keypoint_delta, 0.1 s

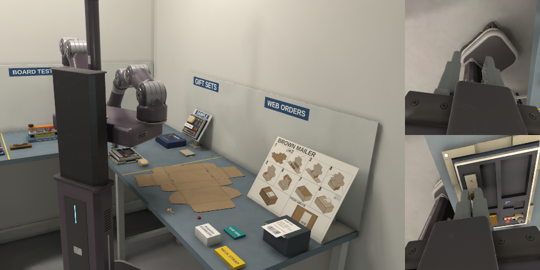R -455 676 1932, 1 100 0, 85 -1 53, 7. L -651 645 1874, 0 100 0, 99 0 13, 35. Base. Camera 742, 1 29 96, 100 -4 0

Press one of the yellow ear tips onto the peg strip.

R501500500503500502496500497 L501500500 B500500500
